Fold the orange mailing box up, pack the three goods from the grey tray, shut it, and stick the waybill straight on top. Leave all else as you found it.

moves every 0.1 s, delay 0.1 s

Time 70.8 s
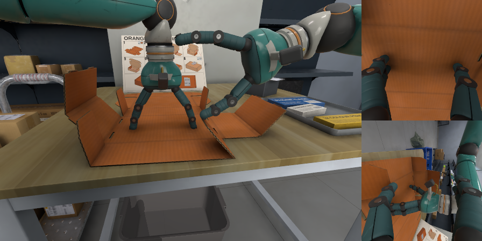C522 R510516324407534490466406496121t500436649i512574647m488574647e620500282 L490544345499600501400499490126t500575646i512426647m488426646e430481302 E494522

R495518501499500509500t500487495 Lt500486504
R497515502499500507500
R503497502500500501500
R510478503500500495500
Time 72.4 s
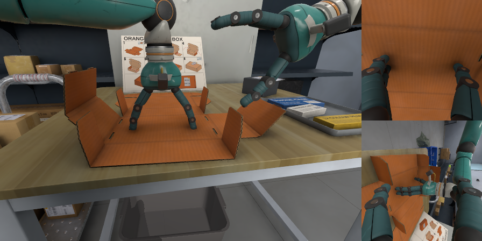C522 R527508329411544491456410497126t500425645i512574647m488574647e627491278 L490545345500600501400500490126t500576645i512426647m488426647e430482302 E494522

R502512499471512501500e504497496 Lt500484506
R503514498465515501500e504499494 Lm500500499
R504515498464516501500e505500492
R504515498464516501500e505498493
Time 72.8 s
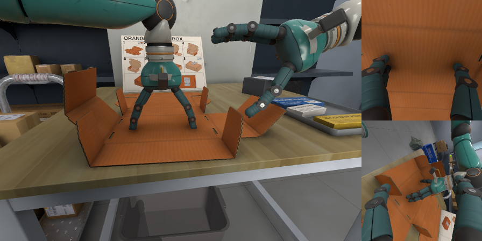C522 R528513327408538490462420546126t500425645i512574647m488574647e628490276 L490545345499600501400499490126t500576646i512426647m488426647e430481302 E494522

R503515498463516501500e504499494
R502514499463515501500e503507492
R501515499465515501500e501516490 Lt500485505i500508503
R498519499471513501500e500517491
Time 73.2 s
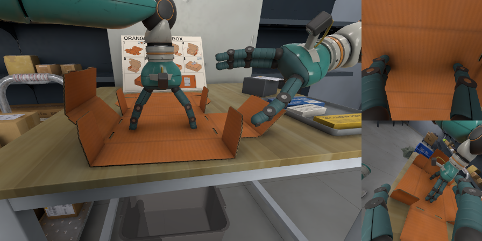C522 R529518326406532492477451584126t500425645i512574647m488574647e630491273 L490544345499600501400499490126t500576646i512426647m488426646e430481302 E494522

R495524499478509501500e498514496
R489533501487505501500e492518502
R484536504
R487524511
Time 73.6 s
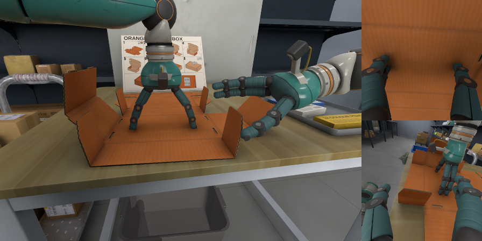C522 R525531326404529495488476596126t500425645i512574647m488574647e626501272 L490545345499600501400499490126t500576646i512426647m488426646e430481302 E494522

R494508519 Lm500500501
R498493524500500501500
R499485525500500504500
R499483527500501507500t500504502 Lt500486504
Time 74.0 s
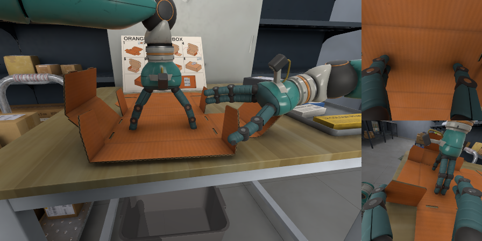C522 R523530334404526494488476596126t500419643i512574647m488574647e622504278 L490545345499600501401499490126t500575646i512426647m488425647e430482302 E494522

R499484530501501508500t500507504
R499486534501501509500t500509505e478517514 Lm500501500
R499491536501501509500t500512506e474518516
R499498538501500508500t500513506e469519518
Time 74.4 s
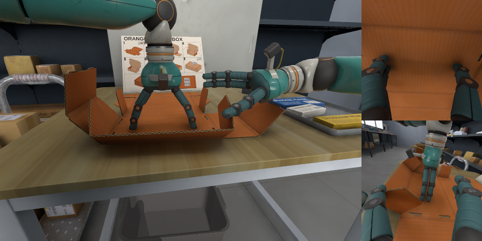C522 R522523344401515495491477597126t500418643i512574647m488574647e616508281 L490545345499600501401499489126t500575645i512426647m488425647e430482302 E494522

R498504538502500506500t500513505e467515520 Lm500502500e498504499
R497510534
R498512530503501502500
R499511521
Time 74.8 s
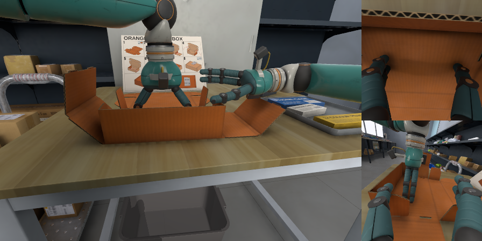C522 R521524359400507495493476597125t500432648i512574647m488574647e601513292 L490544345499600501401499489126t500575645i512426647m488426646e430480303 E494522

R499506513t500499500 Li500509503m500502501
R500491509502500500500t500497499
R499477511500501499500t500496498
R494478522492504495500t500496498
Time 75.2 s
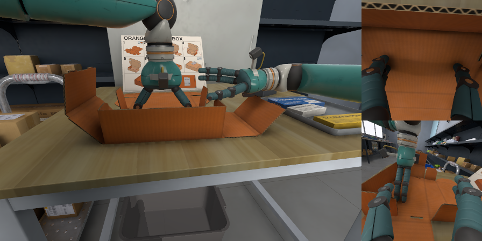C522 R521519364400508495494476597126t500430647i512574647m488574647e598510295 L490544345499600501401499489126t500576645i512426646m488426646e430480302 E494522

R489493532483507490500t500496498 Lt500486505m500502501
R488510534479508490500t500497499
R490522529479507493500
R493533520481506496500
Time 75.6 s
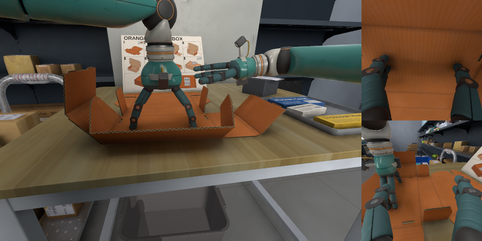C522 R517520375402519501501500600126t500426646i512574647m488574647e592504302 L490544345499600501401499490126t500576645i512426647m488426646e430480302 E494522

R496538511482504498500t500499500 Lm500502501
R501527499487498496500
R504510490493494493500
R504499486498495494500e517495497
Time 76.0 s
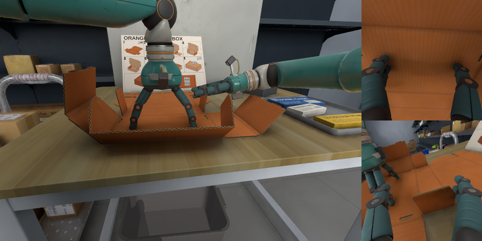C522 R516531377403525496502523597126t500425646i512574647m488576646e582502307 L490544345499600501401499490126t500576645i512426647m488426646e430480302 E494522

R503498484499497498500
R503494484499498502500m500495502 Lm500502501
R504489483499498505500m500490505
R506485479498497508500m500486506
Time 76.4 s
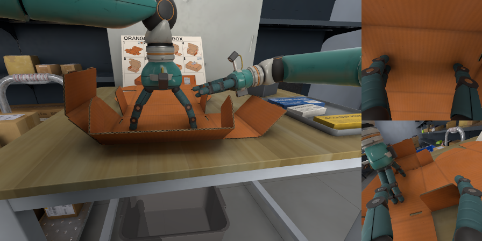C522 R517529371404525493499523597126t500425646i512574647m488585641e588503304 L490544345499600501400499490126t500576645i512426647m488426647e430480302 E494522

R507484475498497510500m500483508
R506486471498498509500m500480509
R505491469497499507500m500477509e526518474
R505497468497500505500m500477509
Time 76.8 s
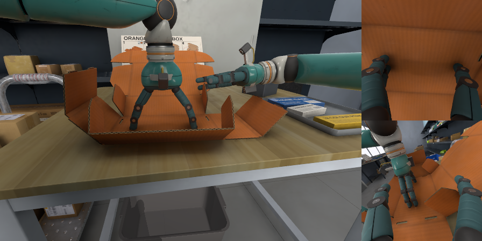C522 R520520360401512491493522597126t500424646i512574647m488580644e600508295 L490544345499600501400499491126t500576645i512426647m488426647e430480302 E494522

R504504468497500504500m500479507
R503510470499499502500
R503515473503499501500
R503518480512498502500m500496501
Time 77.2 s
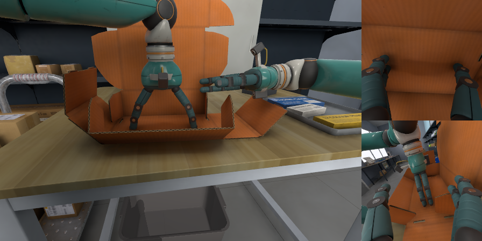C522 R521522347401509491493519598126t500425646i512574647m488562650e609513285 L490544345499600501400499491126t500576645i512426647m488426647e430480303 E494522

R503521487519498503500m500500499
R501516493514498502500m500504499
Rt500501500m500505499 Lm500503501
Rm500507498
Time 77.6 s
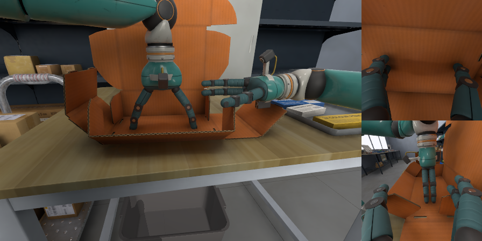C522 R522525343401508489489501599126t500421644i512574647m488564650e609517282 L490544345499600501400499491126t500576645i512426646m488426647e430481303 E494522

Rt500505502m500508498
Rt500505502m500509497
R501511504t500508502i500495500m500504497
R501513509504501501500t500515501i500488500m500496497
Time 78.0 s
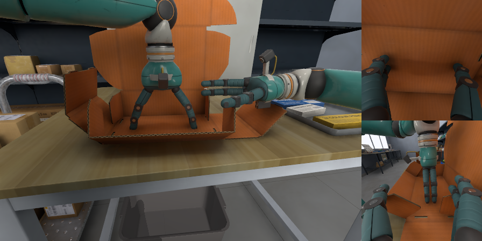C522 R522525343401508489489501599126t500424645i512573647m488566649e609517282 L490544345499600501400499491126t500576645i512426646m488426647e430481303 E494522

R500514513508501502500m500495497
R499515513508500501500t500514501i500490499m500494498
R499517511507500500500t500513501i500490499m500490499
R499518508t500512502i500489500m500488500
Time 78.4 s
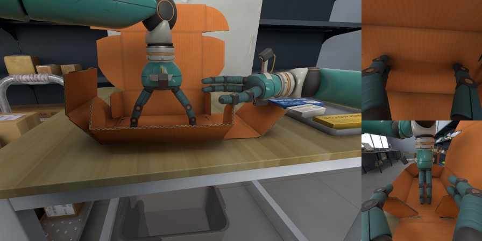C522 R522525347401507489488494599103t500436645i512559647m488554647e606517285 L490544345499600501400499491126t500576645i512426646m488426647e430481303 E494522

R500513509t500496501i500488500m500489500
R500513509503501500500i500488500m500496500
R500513509i500489500m500496500
R500513507t500507500i500499500
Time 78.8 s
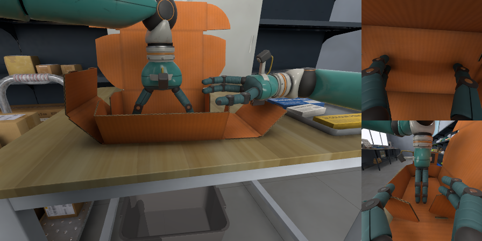C522 R522524350401507489489491599094t500432645i512545647m488543647e604517286 L490544345499600501400499491126t500575645i512426646m488426647e430481303 E494522

R500513505502501500500t500514501i500498500m500495499
Rt500519501i500495500m500492499
Rt500516500i500491499
Rt500513500i500491500
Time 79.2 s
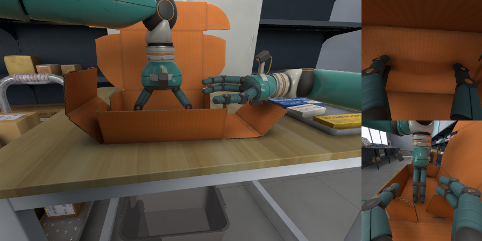C522 R522525350401507490489489599069t500450646i512540647m488533646e603517287 L490544345499600501400499491126t500576645i512426646m488426647e430481303 E494522

R501511502500500500500t500510499i500493499
Rt500508499
Rt500506499i500499500m500504500
Rt500503500i500502501m500506501
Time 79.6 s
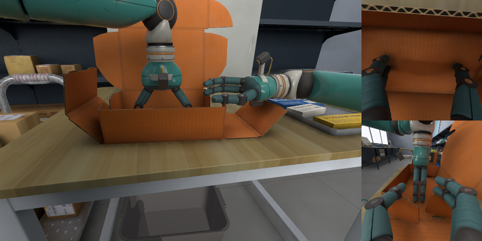C522 R522525350401507489489488599055t500459645i512534646m488531646e603518287 L490544345499600501400499491126t500576645i512426646m488426647e430481303 E494522

Rt500501500i500504501m500507501
Ri500493500m500496500
R500509502t500504499i500490499m500492499
R501509500t500507499i500488498m500491499
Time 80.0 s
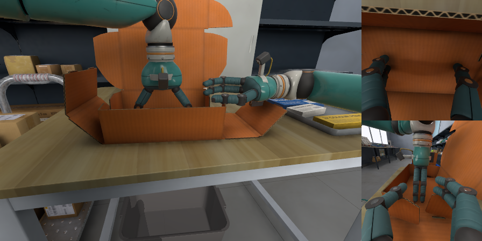C522 R522526350401507490489488599051t500461645i512531646m488528646e603518286 L490544345499600501400499491126t500576645i512426646m488426647e430481303 E494522

R501508498t500508499i500491499
R501507498t500507499
Rt500505500i500498500 Lt500487505
Rt500502500i500502500m500501500
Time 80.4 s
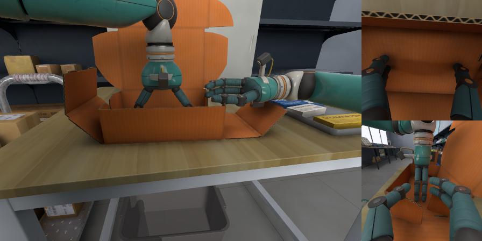C522 R522526349401507490489489599036t500470644i512523645m488523645e604518285 L490544345499600501400499491126t500576645i512426647m488426647e430480303 E494522

Rt500499501i500504501m500502501 Li500509504
Rt500498501i500504501m500503501
Rt500497501i500504501m500504501
Rt500497500 Li500509503
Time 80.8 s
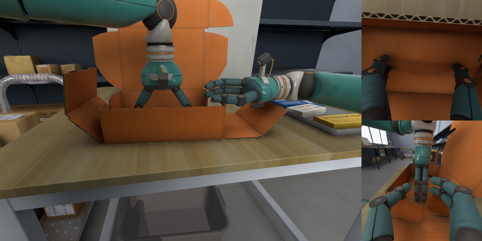C522 R522526349401507490489489599039t500469645i512526646m488525646e604518285 L490544345499600501400499491126t500575646i512426647m488426647e430480303 E494522

Rt500497500m500504500 L499511500t500489502i500509501m500506501
Rt500497500i500502500 L500493501t500486500i500513499m500512500
L502472502t500487500i500512500m500512500
Rm500504501 L504453503t500491499i500510499m500510499
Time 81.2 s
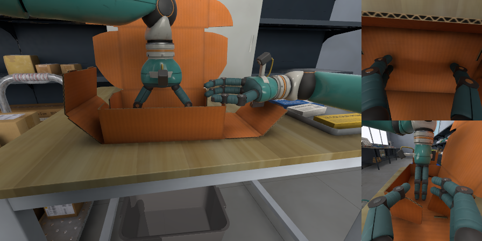C522 R522526349401506489489489599042t500467645i512528646m488525645e604518285 L491542344499600500400499490113t500565647i512436647m488434647e430480302 E494522

R501507500m500504501 L505447502500499499500t500495499i500510499m500510499
Rt500502500i500498500m500502501 L502450501500496499500t500495500i500511500m500511500
Rt500503500i500497500m500501500 L497455501501490497500t500494500i500512500m500512500e493475499
L490463501503475493500t500493500i500512500m500513500e481481497
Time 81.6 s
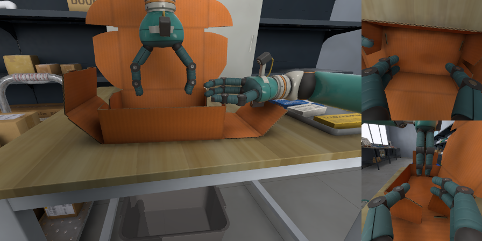C522 R522526349401506489489489599041t500468645i512528646m488525646e604518285 L491518345502600501401502483091t500557646i512449647m488449647e429468303 E494522

Rt500501500i500499500 L486471499504460489500t500492500i500512500m500512500e469490493
Rt500499500i500501500m500503501 L483477498504454487500t500492500i500511500m500512500e464496490
Rt500497500 L481476498504452487500t500492500i500505500m500505500e464494488
Ri500502500m500504501e502499499 L481477498504451487500t500492500i500504500m500505500
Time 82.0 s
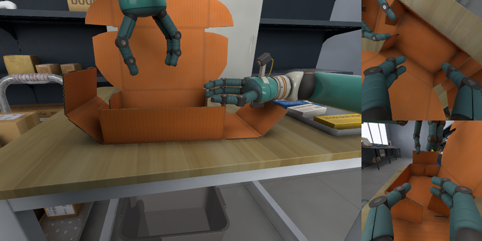C522 R522526349401507489489489599040t500469645i512527646m488525646e604518285 L486507345512598512426517435071t500549646i512461647m488461647e419465300 E494522

Rt500497500 L481478498504451487500t500491500
L481481499504452487500t500496500i500501500m500501500
Ri500501500 L479485500503452486500t500490499i500511499m500510499
L478490502498455482500t500497500i500501500m500501500
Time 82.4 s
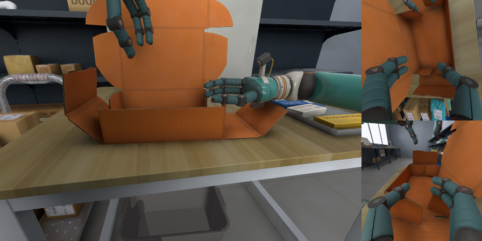C522 R522526349401507489489489599043t500467645i512528646m488525646e604517285 L476498344515594532499533405058t500540646i512464647m488465646e404462293 E494522

L476495504494458476500t500491498i500506499m500506499
Rt500499500 L474501506491460472500t500501500i500496500m500496500
Rt500500501i500499500m500502500 L472505507490462469500t500501500e466516474
Rt500501500 L471508508490463468500e464516469
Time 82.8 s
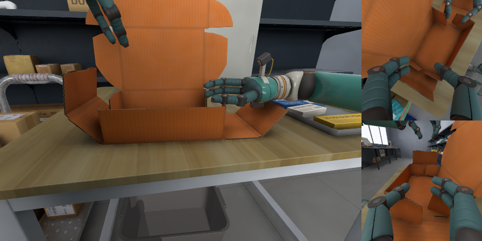C522 R522526349401507489489489599043t500467645i512529646m488525646e604517285 L467497346527590535556515419051t500535645i512467646m488467646e394466288 E494522

L471509508490463468500e468516468
Rt500499500 L471511508490462468500e470516466
Rm500503501 L472510508490463468500e473513465
Rt500498500i500501500m500504501 L472512507490463468500
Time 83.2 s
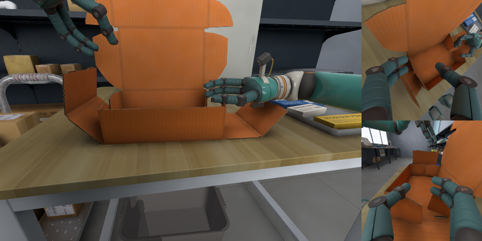C522 R522526349401507489489489599041t500468645i512528646m488525646e604517285 L454501349546576546588465469056t500537645i512464646m488464646e378474270 E494522

L472512507491465469500
Rt500498500 L470521504492476473500
L466528502494488478500
L463535501496497481500
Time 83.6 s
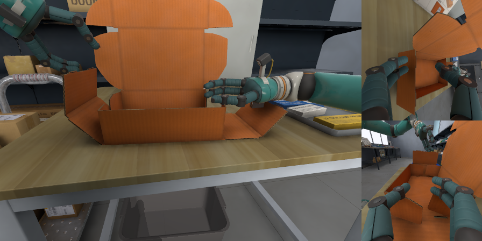C522 R522526349401507489489489599043t500467645i512529646m488526646e604517285 L442509351555562556572431506056t500537645i512464646m488464646e370479256 E494522

L466539500498501483500
Rm500503500 L483543501500502484500
Rt500499500i500499500 L504542503501501487500
Rm500502500 L522526504501500493500
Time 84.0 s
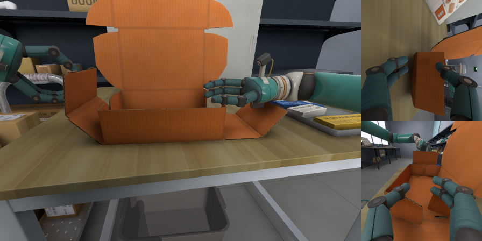C522 R522526349401507489489489599043t500467645i512529646m488526646e604517285 L434523351568549554555417506056t500537645i512464646m488464646e369490250 E494522

Rt500501500 L532507505501499499500e506502514
L537497506501499502500
L537497506500499504500
Rt500499501 L537496506499499511500
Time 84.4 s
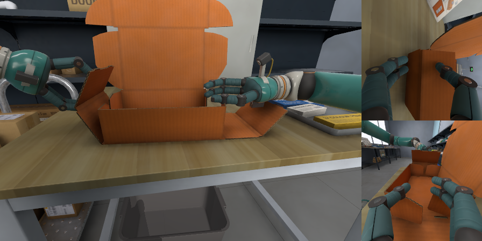C522 R522526349401507489489489599041t500468645i512528646m488525646e604517285 L449526353568548556554416505056t500537645i512464646m488464646e373493256 E494522

Rt500498501i500501500m500503501 L535495507499498518500
Rt500497501 L530496507501497523500
L525499507502495525500
Rm500504501 L517505506502495526500e525507530
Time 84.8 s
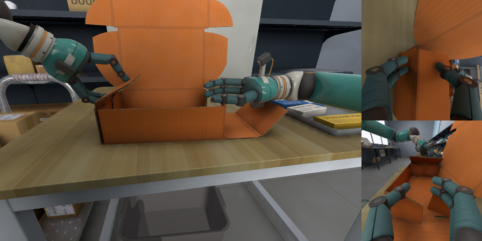C522 R522526349401507489489489599043t500467646i512529646m488525646e604517285 L461525356548565559577437507056t500537645i512464646m488464646e380487270 E494522

L510513504502496525500e525519523
L505518501503497523500e524527516
L501521500505496521500e523531510
L498522500506497522500e523531506
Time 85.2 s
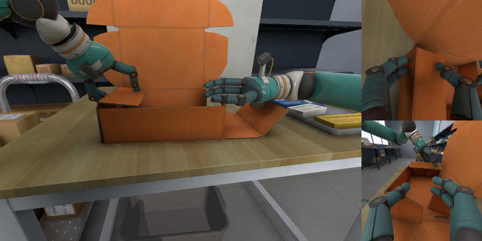C522 R522526349401507489489489599043t500467646i512529646m488526646e604517285 L463529357524573564592462509057t500537645i512464646m488463646e388493277 E494522

L495522500505498523500e523529505
Rt500498500 L493517502504498521500e520523504
L493512504504498518500e517517504
Ri500501500 L495506504503499512500t500499500e511509502
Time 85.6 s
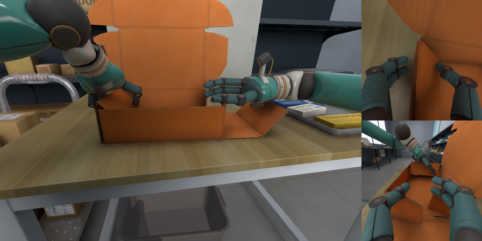C522 R522526349401506489489489599043t500467646i512529646m488526646e604517285 L461536357499571570599491510057t500538645i512464646m488464646e397505279 E494522

Rt500498500 Le504504500
Lt500498500
hold
hold
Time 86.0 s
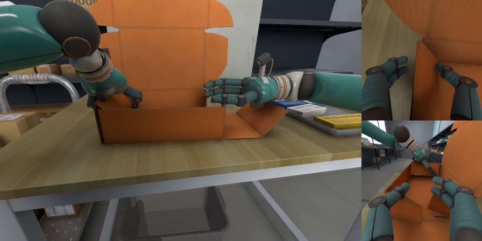C522 R522526349401507489489489599044t500467645i512530646m488526646e604517285 L460537358494570572599498510057t500538645i512464646m488464646e399507280 E494522

Lt500499500i500503500m500503500
Rm500503500 Lt500500501i500505500m500505500
Ri500499500 Lt500500501
Rt500499500 Lt500499500i500505500m500505500
Lt500499499i500505500m500505500
hold
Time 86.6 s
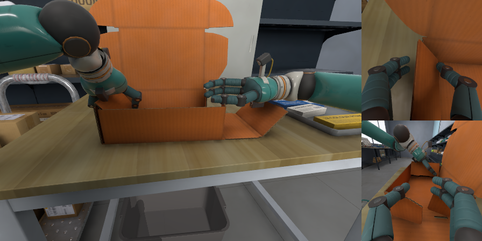C522 R522526349401507489489489599043t500467645i512529646m488526646e604517285 L460537358494570572599498510053t500539646i512469646m488469646e399507280 E494522

Li500505500m500505500
Lt500499500i500504500m500504500
Li500504500m500504500
Li500504500m500504500
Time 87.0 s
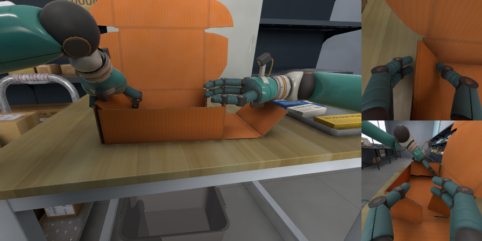C522 R522526349401507489489489599043t500467645i512529646m488526646e604517285 L460537358494570572599498510048t500539645i512474646m488474646e399507280 E494522

Lt500499500i500504500m500504500
Rt500498500 Li500504500m500504500
Li500504500m500504500
Li500504500m500504500
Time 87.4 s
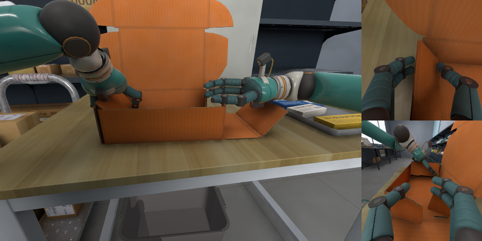C522 R522526349401507489489489599043t500467645i512529646m488526646e604517285 L460537358494570572599498510044t500539645i512478646m488478646e399507280 E494522

Rt500499500 Li500504500m500504500
Li500504500m500504500
Rt500500499m500502501 Li500504500m500504500
Lt500497500i500501500m500501500
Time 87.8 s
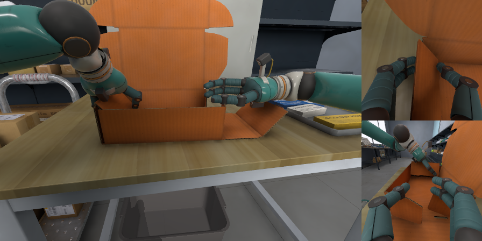C522 R522526349401507489489489599043t500467645i512529646m488526646e604517285 L460537358494570572599498510040t500540645i512483647m488482647e399507280 E494522

Rt500499500 Lt500491499i500504498m500504498
Lt500485498i500508497m500508497
Rm500503500 L500501501t500485497i500509496m500509496
L500504501500500499500t500487497i500512496m500512496
